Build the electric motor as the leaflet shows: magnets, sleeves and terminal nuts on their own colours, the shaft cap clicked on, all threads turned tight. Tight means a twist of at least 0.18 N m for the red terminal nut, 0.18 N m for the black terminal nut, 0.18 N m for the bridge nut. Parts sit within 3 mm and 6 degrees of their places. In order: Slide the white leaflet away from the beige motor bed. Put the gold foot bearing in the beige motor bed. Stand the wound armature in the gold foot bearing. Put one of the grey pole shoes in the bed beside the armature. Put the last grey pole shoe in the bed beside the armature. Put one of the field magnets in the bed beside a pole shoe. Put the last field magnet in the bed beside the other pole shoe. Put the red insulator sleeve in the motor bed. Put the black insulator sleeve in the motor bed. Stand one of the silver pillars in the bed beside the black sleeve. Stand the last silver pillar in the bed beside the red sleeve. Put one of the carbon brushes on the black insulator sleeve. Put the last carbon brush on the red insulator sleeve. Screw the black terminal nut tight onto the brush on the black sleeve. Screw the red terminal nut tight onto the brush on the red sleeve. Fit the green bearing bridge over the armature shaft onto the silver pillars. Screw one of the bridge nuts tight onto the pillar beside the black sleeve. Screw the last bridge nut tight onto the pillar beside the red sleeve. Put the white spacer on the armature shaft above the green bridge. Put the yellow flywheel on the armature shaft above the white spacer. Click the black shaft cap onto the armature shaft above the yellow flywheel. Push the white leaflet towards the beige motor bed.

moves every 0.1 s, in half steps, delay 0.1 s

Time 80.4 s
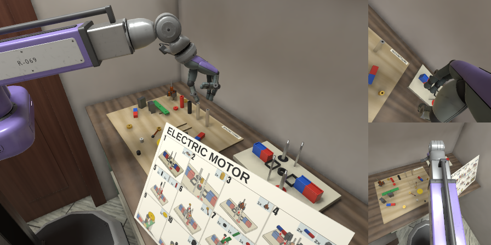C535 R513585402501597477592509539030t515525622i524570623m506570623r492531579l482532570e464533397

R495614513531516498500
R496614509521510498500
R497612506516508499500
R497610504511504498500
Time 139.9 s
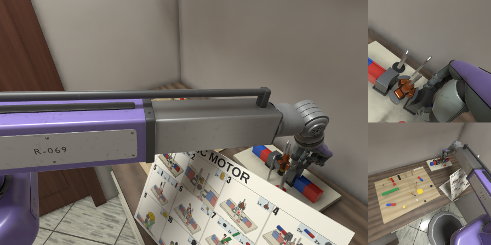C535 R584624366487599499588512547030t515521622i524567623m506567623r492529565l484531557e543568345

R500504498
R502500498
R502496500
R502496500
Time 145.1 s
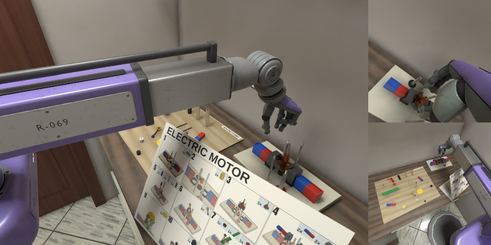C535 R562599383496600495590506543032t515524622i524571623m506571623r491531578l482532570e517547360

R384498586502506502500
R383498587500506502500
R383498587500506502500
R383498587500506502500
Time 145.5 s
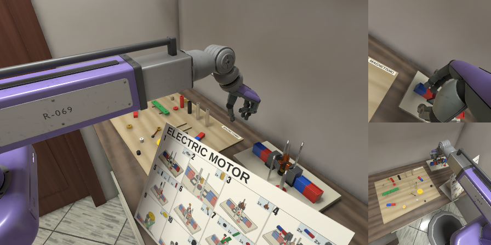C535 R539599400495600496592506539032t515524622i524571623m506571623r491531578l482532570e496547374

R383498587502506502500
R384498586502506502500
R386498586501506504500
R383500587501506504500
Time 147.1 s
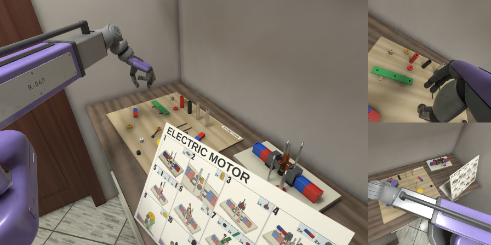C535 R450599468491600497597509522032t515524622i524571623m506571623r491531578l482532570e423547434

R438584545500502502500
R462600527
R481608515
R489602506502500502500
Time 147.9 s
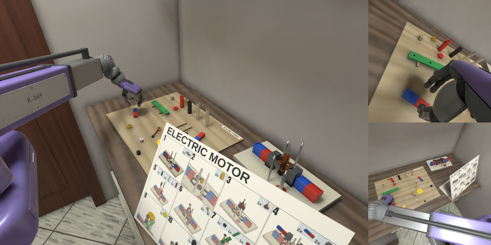C535 R435630479490599498597510520032t515524622i524571623m506571623r491531578l482532570e411573446

hold
hold
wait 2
R503498496
hold
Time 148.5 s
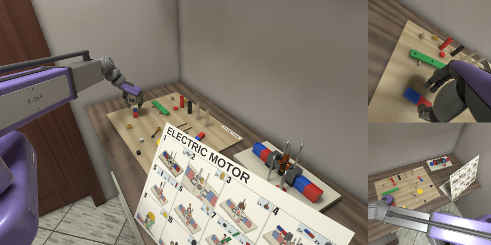C535 R435632479490599498597510520032t515524622i524571623m506571623r491531578l482532570e412574446

hold
hold
R500516500
R500536500500502500500t500502500i500501500m500498500
R500546500t500506500i500497500m500495500
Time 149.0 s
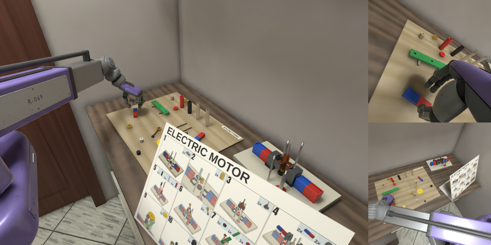C535 R436632479490599498597510520032t515524622i524571623m506571623r491531578l482532570e412575446

R500540500i500497500
R500524498t500505500m500495500
Rt500505500i500497500m500495500
Rt500499500m500495500
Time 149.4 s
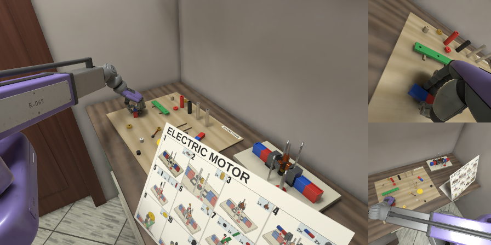C535 R436640479490599498598511519023t515529622i524568623m506566623r491531578l482532570e412582447

Rt500499500m500495500
Ri500497500m500500499
hold
Ri500497500
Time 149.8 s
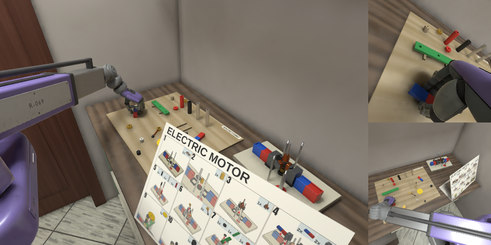C535 R436641479490599498598510519020t515529623i524566623m506562623r491531578l482532570e412582446

Ri500497500
Ri500497500
Ri500497500m500501501
Rt500507498i499499500m500499500
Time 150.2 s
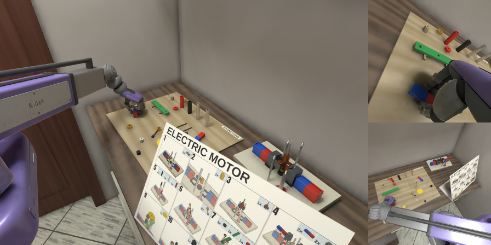C535 R436640479490599498598510519019t515529623i524562623m506564622r491531578l482532570e412582446

Rt501516495i499495499m500494498r500499496l501500498
Rt502523491i498491498m500490496l501499496
Rt503522491i498489497m500490496r500499496l502499496
Rt503522492i498488497m499489496r500499496l502499496
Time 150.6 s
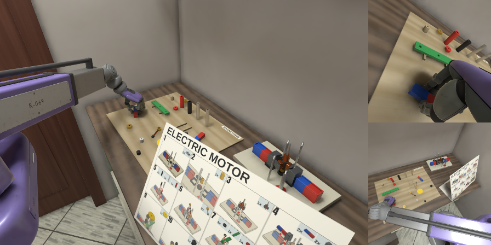C535 R436640479490599498598510519015t515532622i523562623m506563622r491531576l483531567e412582446

Rr500499496l501500496
Rr500499496l501499496
Rt503522491r500499496l501500496
Rr500499496
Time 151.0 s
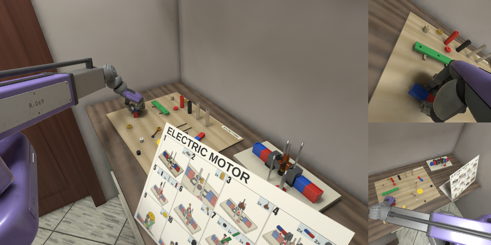C535 R436640479490599498598510519015t515532622i523561623m506562623r492530572l484530562e412582446

hold
R500494498r500499496l500500498
R503474496
R510450492r500500496
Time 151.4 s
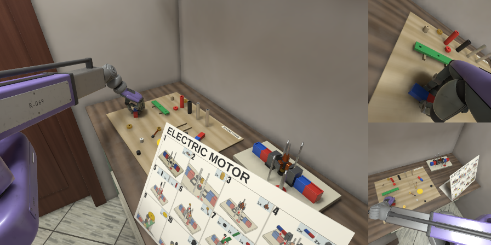C535 R436640479490599498598510519015t515532622i523561623m506562623r492528568l484530558e412582446

R531436477500498500500
R554440464500496500500
R574452453500496500500
R584464445500496500500
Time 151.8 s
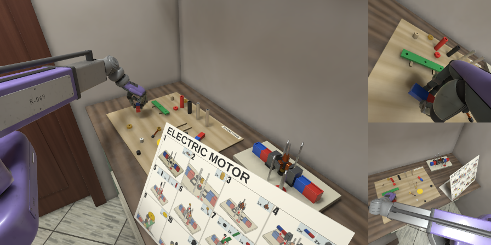C535 R443629475490599498597511521015t515532622i523561623m505562623r492528566l484530557e416573443

R593472441500496500500
R596476437500494498500
R600482434500494498500
R603486430500494498500
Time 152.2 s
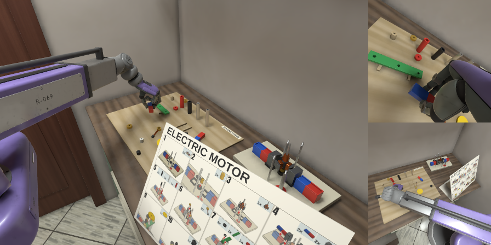C535 R460625464490599498596510524015t515532622i523561623m505562623r492528566l484530557e430568432

R607488429500496500500
R611488430500494500500
R614490426500494500500
R616492425500494498500
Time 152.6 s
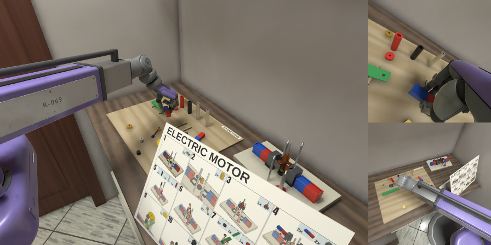C535 R481623451489599497595511528015t515532622i523561623m505562623r492528566l484530557e447566420

R617494423500494498500
R619496423500494498500
R621498422498494498500
R623498420498494498500
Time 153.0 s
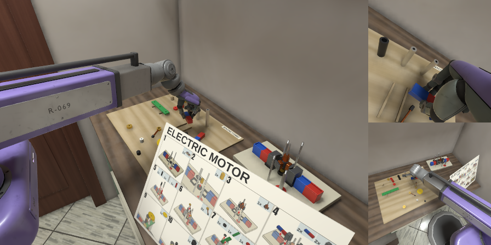C535 R503622436490599497594511532015t515532622i523561623m505562623r492528566l484530557e466566407

R624496418500494498500
R624496418500494498500
R624496418500494498500
R623498420500494500500
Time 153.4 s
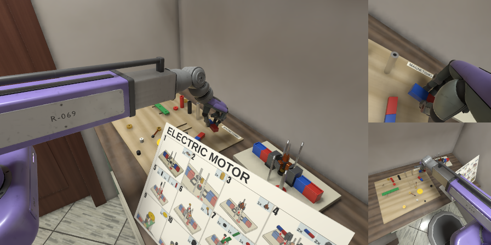C535 R527622421490599496593510536015t515532622i523561623m505562623r492528566l484530557e486566394

R623496420500494500500
R623496420500494498500
R617496421500494498500
R610498426500494498500
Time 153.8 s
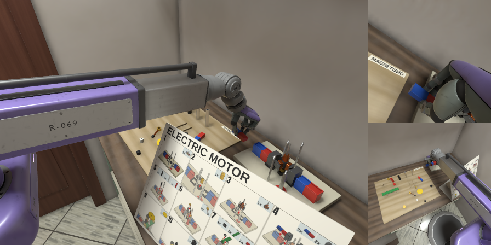C535 R551622406490599496591511540015t515532622i523561623m505562623r492528566l484530557e508566382

R589498440
R563498457498496498500
R533496476
hold
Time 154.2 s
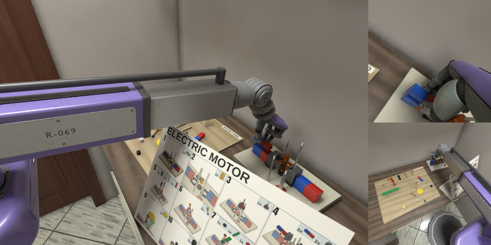C535 R567622396491599495590510543015t515532622i523561623m505562623r492528566l484530557e525566372

R498496498
hold
hold
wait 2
R496498499
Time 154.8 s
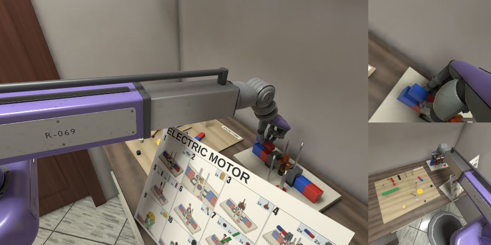C535 R568622395491599495590510543015t515532622i523561623m505562623r492528566l484530557e526566371

hold
Rt502522491i499489497m500490495r500500497l500501500
hold
hold
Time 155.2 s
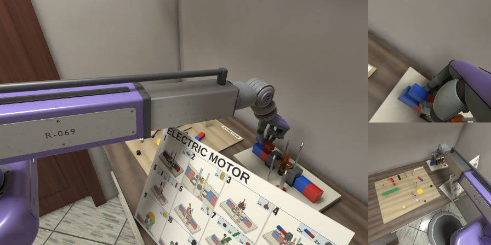C535 R567623395491599495590510543015t515532622i523561623m506562622r492528565l483531556e526567372

R498500500499500504500
R500506500496500509500
R502512498493500515500
R505514497493500517500
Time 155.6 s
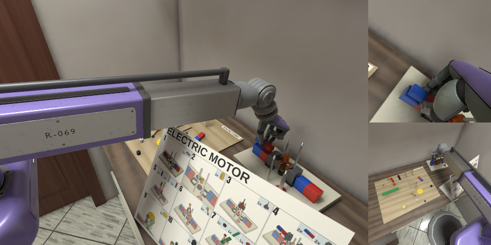C535 R567624395487599494589514543015t514532622i523561623m506562622r492528564l483531556e527567372

R503512496
R500510498
R498506498
R500502498
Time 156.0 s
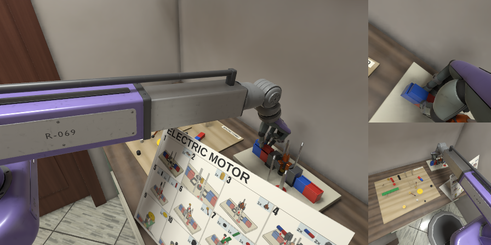C535 R568627395481598491588521542015t514532622i523561623m506562622r492528564l483531556e532568374

R504498501
hold
R502498500501500496500
R498498498504500491500
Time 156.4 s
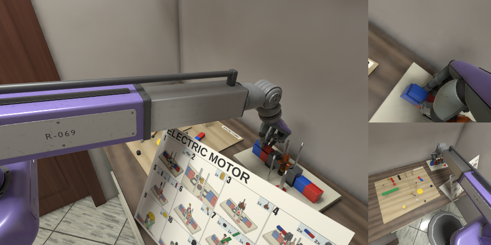C535 R568627395481598491588521542015t514532622i523561623m506562622r492528564l483531556e532569374

R494500497507500487500
R493502497509500483500
R493502497509500485500
R493500495506500489500
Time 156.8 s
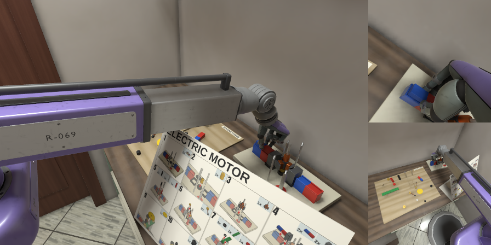C535 R568628395490599495590511543015t514532622i523561623m506562622r492528564l483531556e528570372

hold
R496498497
hold
hold
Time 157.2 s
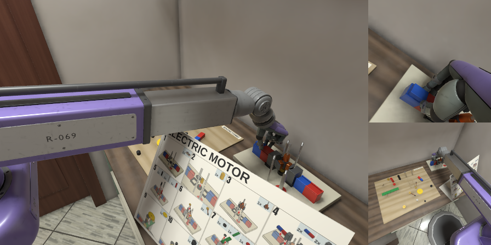C535 R568628395493600497590507543015t514532622i523561623m506562622r492528564l483531556e525572371

R498500498500498500500t503517494i499492498m500492497
R498502498t501506498i500497499m500497499r500500499
Rt500499500i500501500m500501500r500500501l500500501
Rr499500500l500500499
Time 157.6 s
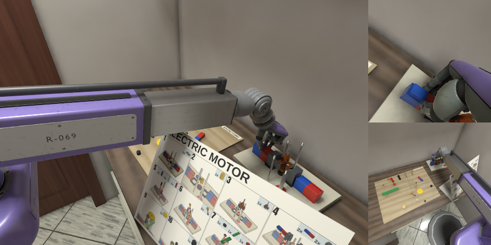C535 R568628395493600497590507544016t515531622i524561623m506562622r492528564l483531556e525572370

Ri500501500m500501500r500500499l500500499
Rt500500499i500501500m500501500r500500499l501500500
Rt500497500i500503500m500503500l500500501
Rt500494500i500508500m500508500r500500503l500499504
Ri500509499r500501506l500499507
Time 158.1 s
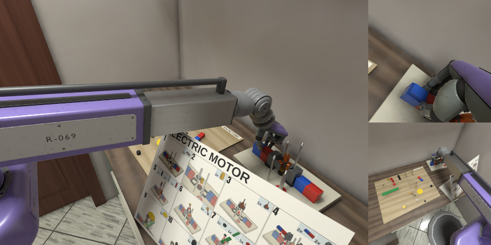C535 R568628395493600497589507544022t514528622i524565623m506566622r492528564l483531556e525572370

Rt500497500i500505500m500504500l500500506
Rt501500500i500501500m500499500r499502508l500501509
Ri500499500m500499500
R498490500500498500500r499502506l500501505
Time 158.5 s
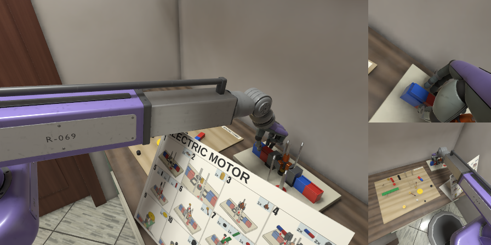C535 R568629395493600497589507544031t515524622i524571623m506570623r492530574l483531565e525572370

R494472501500494500500i500499500l500502504
R480456508500482500500l500501502
R453458523500454502500l500501502
R425468539497428504500l500500502
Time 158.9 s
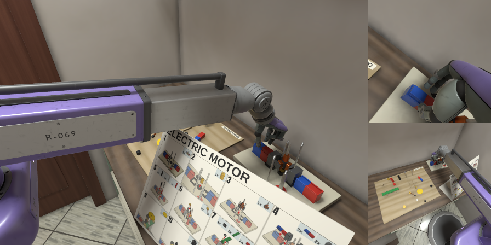C535 R565623396494600496586508551030t515525622i524570623m506570623r491531578l482532569e525569370

R409482548497408506500
R400488552495400505500
R400494554495398503500
R398496556495398503500
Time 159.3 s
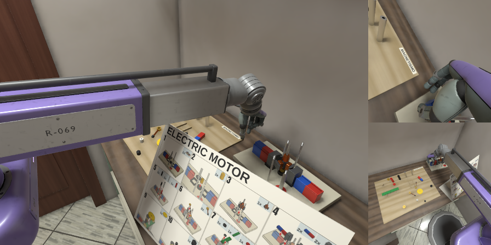C535 R549620405496599489543512590030t515525622i524570623m506570623r491532579l482532570e520564372

R396498555495398503500
R396502553495396503500
R396508553496396501500
R398516552496400499500
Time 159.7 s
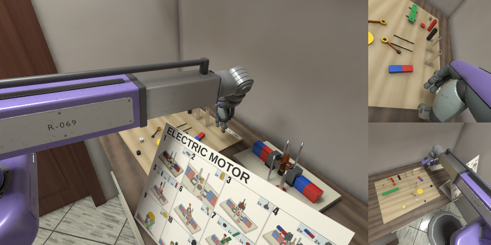C535 R529620416505599485478516596030t515525622i524570623m506570623r491532579l482532570e516564382

R401530548497408493500
R415542541500422492500
R442548527498444498500
R471542513495466507500
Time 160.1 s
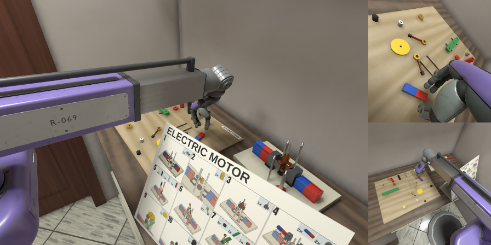C535 R512627425517598489430520569030t515525622i524570623m506570623r491532579l482532570e507567397

R491526504495484507500
hold
hold
hold
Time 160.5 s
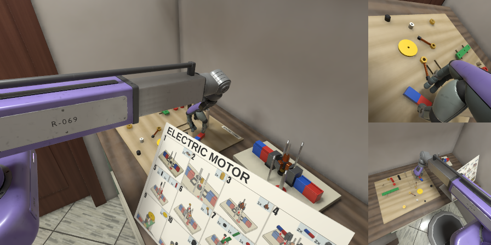C535 R510632426515598488423519560030t515525622i524570623m506570623r491532579l482532570e507573402

hold
hold
R501498496
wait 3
R498516498500500498500
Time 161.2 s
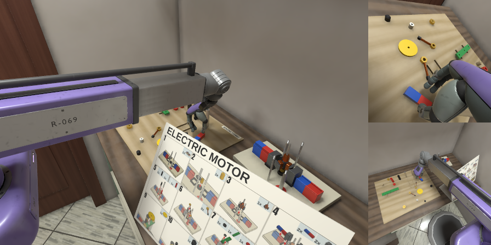C535 R510632426515598488423519560030t515525622i524570623m506570623r491532579l482532570e507573402

R498534498503500496500t500502500m500499500
R498544498500500498500t500505500i500496500m500496500
R500538498500498502500
R500524498t500505500i500496500m500496500
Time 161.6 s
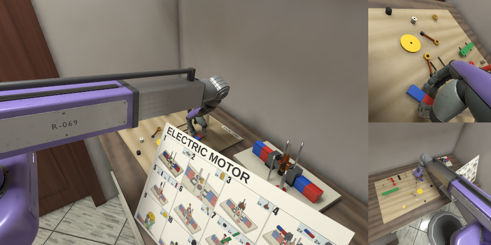C535 R510638426516598489423520561025t515528622i524568623m506568623r491532579l482532570e507577402

Rt500504500i500496500m500496500
Rt499500500i500496500m500496500
Rt500499500i500496500m500496501
R498498498t500504499i500499500m500499500
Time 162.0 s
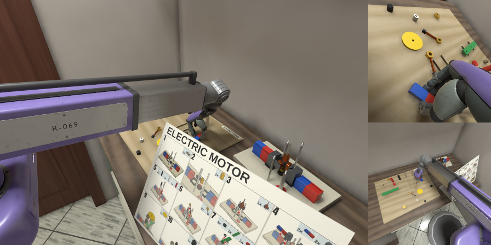C535 R510640426515598489422519560019t515530622i524564623m506564623r491532579l482532570e508580402

Rt501515495i499496499m500496498r500499496l501500498
Rt502523492i499492498m500492496l501499496
Rt503523491i498490497m499490495r500499496l502499496
Ri498488497m499489495r500499496l502499496
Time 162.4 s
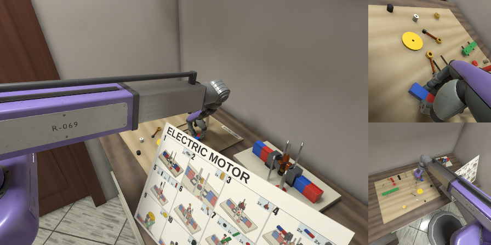C535 R510640426515598489422519560016t515533622i524563623m507563623r491531576l482531567e508580402

Rr500499496l502500496
Rr500499496l501499496
R498486498500502498500r500499496l501499496
R498462498503504494500r500499496l500500497
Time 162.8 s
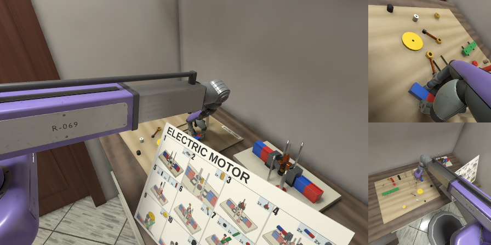C535 R510640426515598489422519560015t515533622i523563623m506563622r491530572l484530562e508580402

R499436496506506491500r500499496
R502416492508508489500r500499496l500501498
R506410489510512490500r500500496
R511404486510516490500r500500496l500501498
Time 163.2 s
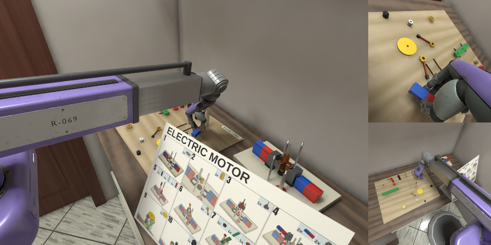C535 R511628425520598491426521564015t515533622i523563623m506563622r492528568l483531558e505571399

R521406478510522492500
R533406466507528493500r500500497
R552416451504538499500
R569432438501548506500
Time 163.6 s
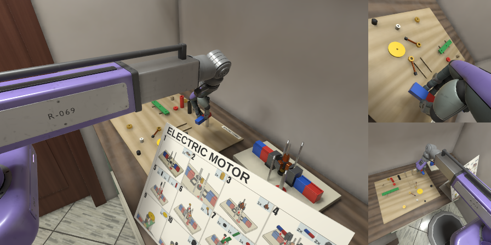C535 R516611421524597493438521576015t515533622i523563623m506563622r492529565l483531556e503556391

R588456423497554514500
R600476413492558519500
R606490406492564519500
R608496405493570513500
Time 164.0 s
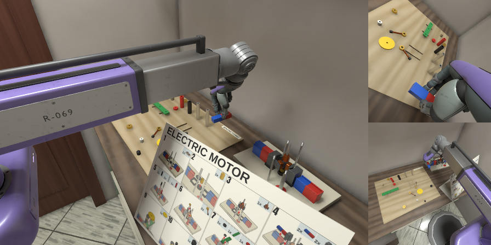C535 R532603406511598484467518593015t515533622i523563623m506563622r492529565l483531556e515549379

R608498403497574507500
R606498402498574502500
R606500402498576500500
R607500400498576498500
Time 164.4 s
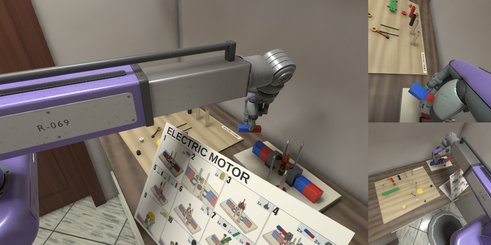C535 R552603388496598481513520597015t515533622i523563623m506563622r492529565l483531556e529548363

R606500402498576498500
R604500402498576498500
R600508405498574498500t501521492i499488497m500489495r500500498
R597524409498570498500
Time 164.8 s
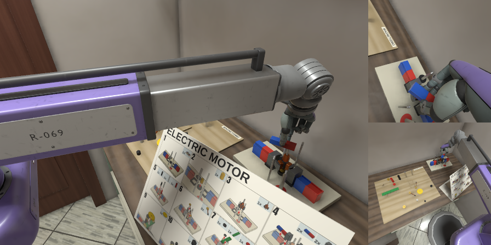C535 R572603370487598485558520579015t515533622i523563623m506563622r492529565l483531556e540548349

R582546424498560498500
R562568443498546498500
R540576463498530498500
R520572479498516498500
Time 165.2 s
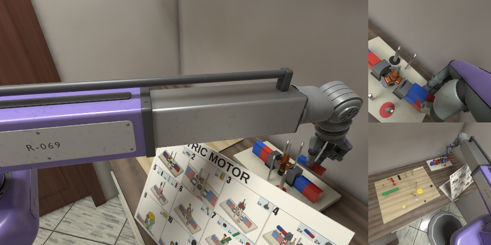C535 R587613356482598490583521552015t514533622i524563623m507563623r492528564l483531556e550555339

R505550493
hold
Rt503521492m499488495
hold
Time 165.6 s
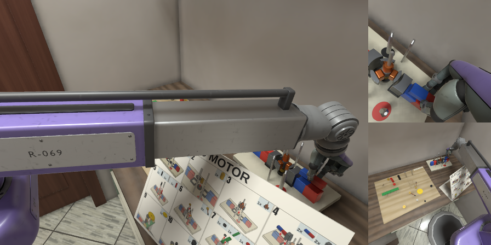C535 R589622355482598490585520548015t514533622i524563623m507563623r492528564l483531556e551564338

hold
hold
R498498500
R498498502
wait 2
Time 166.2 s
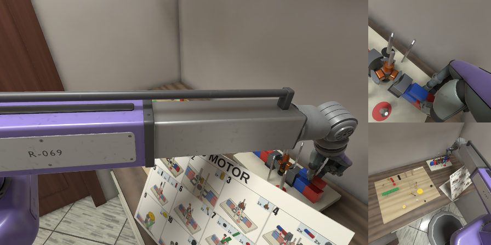C535 R589622355482598490585520548015t515533622i524563623m507563623r492528564l483531556e551565338

hold
R498502500500504502500
R498508500497510506500
R500514502494508511500
